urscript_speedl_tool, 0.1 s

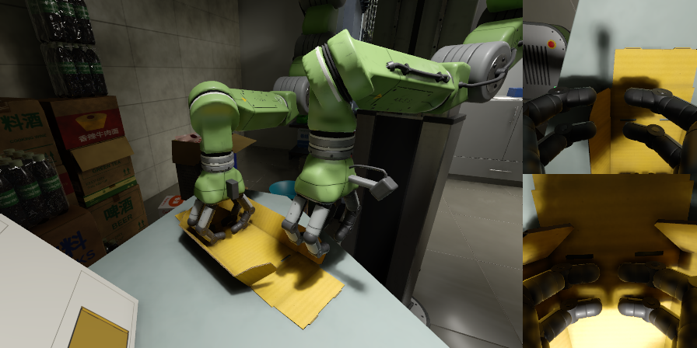R -85 308 421, -1 100 -1, 75 1 66, 14, tips 18 -16 128, 18 15 127, -18 15 127, -18 -15 128. L 92 254 322, -1 100 -1, -75 -1 -66, 23, tips 19 20 131, 18 -20 131, -18 -20 130, -18 21 131. Base. Camera 304, -1 38 92, 100 2 0

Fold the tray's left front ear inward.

speedl(in_tool([-0.001, 0.004, -0.003, 0.00, 0.00, 0.00]), a=5) # right
rq_move(209) # right
set_thumb([0.000, 0.000, 0.000]) # right
set_index([0.000, 0.000, 0.000]) # right
set_middle([0.000, 0.000, 0.000]) # right
set_ring([0.000, 0.000, 0.000]) # right
speedl(in_tool([0.000, 0.034, 0.105, 0.00, 0.00, 0.00]), a=5) # left
rq_move(207) # left
set_thumb([0.000, 0.000, 0.000]) # left
set_index([0.000, 0.000, 0.000]) # left
set_middle([0.000, 0.000, 0.000]) # left
set_ring([0.000, 0.000, 0.000]) # left
set_base([0.000, 0.000, 0.00])
